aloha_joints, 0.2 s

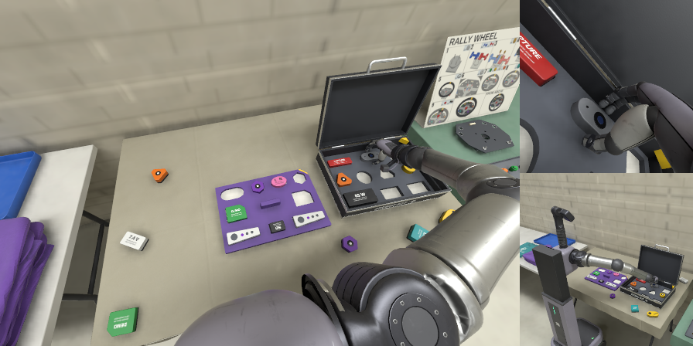R joints 103 79 30 62 14 -19 -91, 472 -562 43, 21 0 -98, 98 -7 21, 43, tips 13 11 105, 20 67 106, 6 67 105, -8 34 52. Torso joints 743. Base. Head -14 57. Camera 118 -20 662, 52 -13 -84, -25 -97 0
[1.798, 1.374, 0.531, 1.082, 0.249, -0.336, -1.580, 0.53, 0.013, 0.011, 0.105, 0.020, 0.067, 0.106, 0.006, 0.067, 0.105, -0.008, 0.034, 0.052, 0.743, 0.000, 0.000, 0.000, -0.250, 0.999]

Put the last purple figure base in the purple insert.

[1.963, 1.396, 0.412, 1.122, 0.123, -0.327, -1.473, 0.53, 0.012, 0.011, 0.105, 0.020, 0.066, 0.106, 0.006, 0.066, 0.105, -0.008, 0.034, 0.054, 0.743, 0.000, 0.000, 0.000, -0.251, 0.999]
